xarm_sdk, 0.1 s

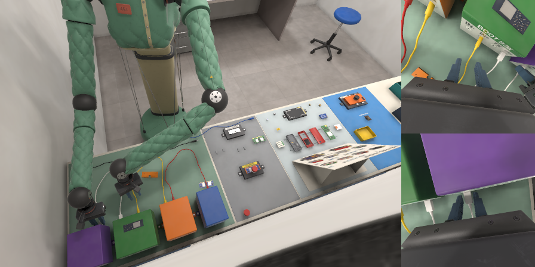R 1011 -191 877, 40 11 -91, 28 -96 0, 24. L 895 -26 925, 33 11 -94, 54 -84 10, 32. Base. Camera 1122 243 1949, -49 6 -87, 4 100 5
right.set_servo_cartesian([1011.1, -190.8, 877.0, 179.7, -24.5, 16.2])
right.set_gripper_position(185)
left.set_servo_cartesian([894.9, -25.6, 924.6, 174.1, -19.7, 34.8])
left.set_gripper_position(245)
base.move(0.0, 0.0, 0.0)

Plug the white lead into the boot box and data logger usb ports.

right.set_servo_cartesian([1009.5, -191.5, 877.1, 179.8, -24.3, 16.2])
right.set_gripper_position(245)
left.set_servo_cartesian([895.0, -25.4, 924.5, 174.1, -19.7, 34.9])
base.move(-0.2, 0.0, 0.0)
